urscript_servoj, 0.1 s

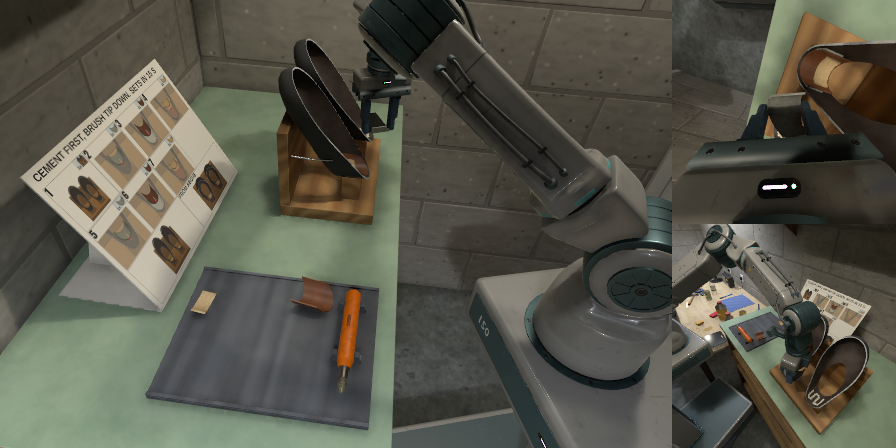R joints 35 56 -65 89 52 70 -25, 226 -539 163, -1 1 -100, 99 12 -1, 47. Torso joints 554. Camera 501 311 665, -17 -73 -66, -98 19 4
servoj([0.6038, 0.9740, -1.1260, 1.5461, 0.9028, 1.2282, -0.4378])
rq_move(146)
set_torso([0.554])

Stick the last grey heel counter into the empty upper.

servoj([0.7288, 1.0871, -1.1365, 1.3412, 0.9718, 1.3140, -0.1813])
rq_move(157)
